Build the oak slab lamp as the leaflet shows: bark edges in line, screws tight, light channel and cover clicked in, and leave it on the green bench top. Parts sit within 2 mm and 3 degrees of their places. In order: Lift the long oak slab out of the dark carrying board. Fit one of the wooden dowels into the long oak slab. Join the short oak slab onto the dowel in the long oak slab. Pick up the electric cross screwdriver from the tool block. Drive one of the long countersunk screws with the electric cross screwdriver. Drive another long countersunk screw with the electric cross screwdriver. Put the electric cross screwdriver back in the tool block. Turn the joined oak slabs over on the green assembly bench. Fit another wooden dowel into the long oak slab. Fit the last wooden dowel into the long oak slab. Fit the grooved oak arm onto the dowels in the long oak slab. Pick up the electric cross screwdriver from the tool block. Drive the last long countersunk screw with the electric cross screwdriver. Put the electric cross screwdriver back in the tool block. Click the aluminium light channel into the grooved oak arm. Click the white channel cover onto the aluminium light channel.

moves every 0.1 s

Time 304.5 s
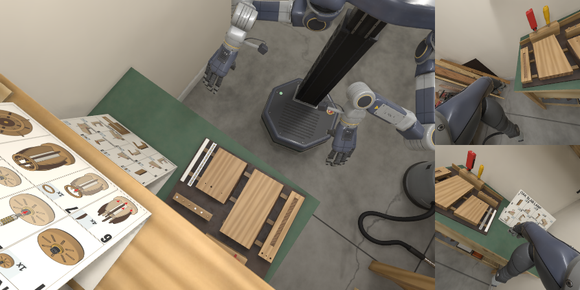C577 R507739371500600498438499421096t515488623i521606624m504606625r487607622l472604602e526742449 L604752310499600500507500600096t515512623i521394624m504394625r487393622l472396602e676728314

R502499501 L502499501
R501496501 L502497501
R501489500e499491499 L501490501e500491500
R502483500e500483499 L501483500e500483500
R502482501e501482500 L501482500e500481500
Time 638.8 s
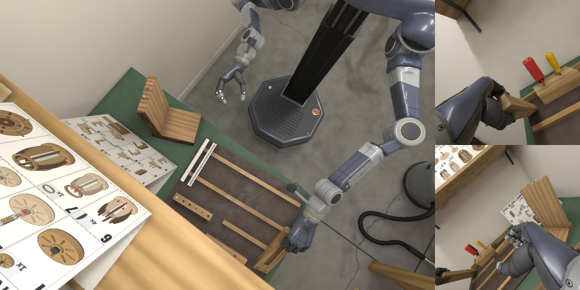C577 R516741352519524405402501481053t515513624i521580625m504581626r487580622l473583609e530762476 L561758227478590462545544577017t516477625i520442626m504447625r487447622l472449609e649714312

Lt501469490i500516493m501510496l500501500
Lt501471491i500518493m500507498r501505498
Lm500506498
hold
Lt501468490m500506497r501506497
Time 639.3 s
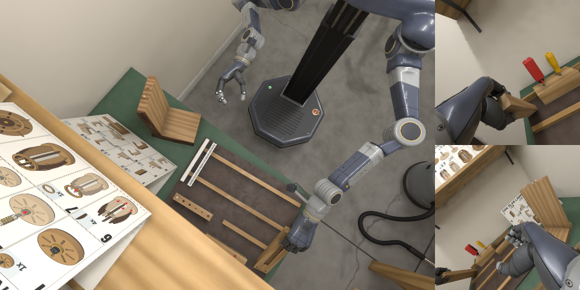C577 R516741352519524405402501481053t515513624i521580625m504581626r487580622l473583609e530762476 L561758227478590462545544577016t516477625i523443626m505450625r487447622l472450609e649714312

Lt501466488i497519492
L501500502t502465487m500507496
Lt502464487i497520491
L501500502t502461485i498522490m500508496
Lt503460484i499523489r501507497
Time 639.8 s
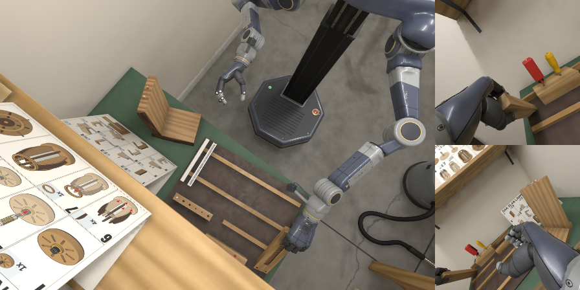C577 R516741352519524405402501481053t515513624i521580625m504581626r487580622l473583609e530762476 L561758227478590462545544577015t516477624i520443626m504450625r487447622l472450609e649714312

hold
Lt502460484
R501499500500501500500 L501499501
R500499498500502500500 L501496501
R499499494500503500500 L501491501
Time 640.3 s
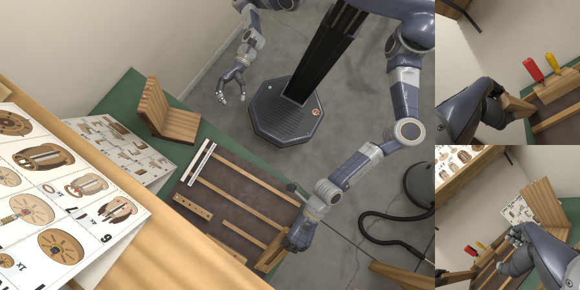C577 R515741351517524404402501483053t515513624i521580625m504581626r487580622l473583609e530763475 L561758227478590462545544577015t515476624i520443626m504450625r487447622l472450609e649714312

R498499490500505500500 L501486502
R497498487500507501500 L502483503501499500500t501464486i500522490m501507496
R496497485500508501500 L502480505501499502500t501463486e503488499
R497497485500509500500 L504482509502497504500t501462485i500525488m501508495
R497498487500508500500 L506486513504495506500
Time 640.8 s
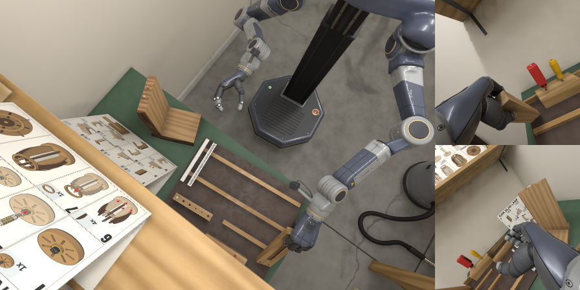C577 R513740342504525403400500496053t515513624i521580625m504581626r487580622l473583609e533771460 L562750229476590464541543580015t516476624i520442626m505450625r487447622l472450609e651709312

R498499490499506500500 L508492516506493509500r502508496
R499499494499504500500 L508496519507491511500
R499499497500503500500 L509498522508490512500
L509498523508490513500e517507500
L509497523508490513500e517507501
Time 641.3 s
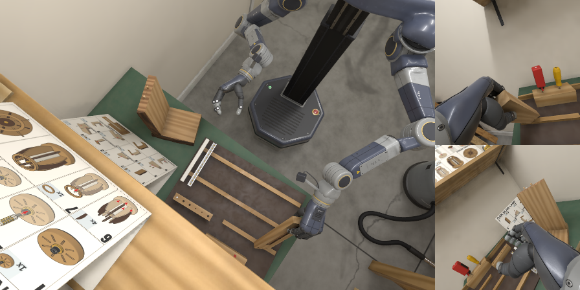C577 R512740339498525403400500502053t515513624i521580625m504581626r487580622l473583609e533773452 L566749240462588471517538591015t516476624i521442626m505450625r488447622l472450609e661711312

R501499502 L508496524508490513500e514508501
L507494524508490512500e513509502
L506492525508490512500e511509502
L504489527508489512500e506505501
L503486528508489511500t500462485r501507497
